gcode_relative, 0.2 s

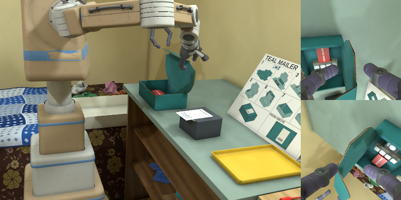R 509 -162 1044, 38 65 -66, -78 -15 -60, 35, tips 0 -26 146, 0 26 147. L 521 171 1057, 21 -30 -93, 98 7 20, 35, tips 0 26 146, 0 -26 147. Base. Camera -77 -1314 1336, 33 88 -34, 94 -33 5

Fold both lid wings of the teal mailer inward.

T1 G91 G1 X4.4 Y-2.6 Z5.2 A-7.0 B10.7 C-8.2 S35.3
T2 G91 G1 X0.8 Y0.5 Z-2.1 A0.0 B0.0 C0.0 S35.7
